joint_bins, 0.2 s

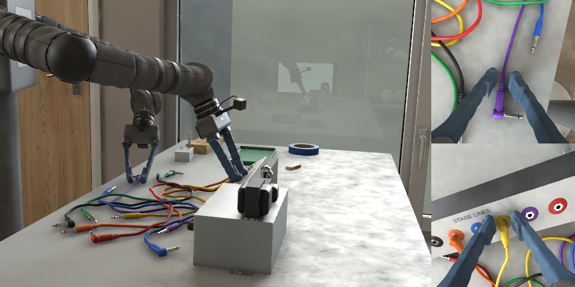R joints 74 45 -87 88 -150 82 56, 675 -308 77, 43 -14 -89, -47 -88 -9, 25. L joints 72 22 -103 99 -105 43 -37, 420 -113 19, -9 -62 -78, -99 14 0, 19. Camera 477 -1558 388, 11 98 -18, 99 -11 2

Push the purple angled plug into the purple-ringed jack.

128 128 128 128 128 128 128 52 128 128 128 128 128 128 128 19
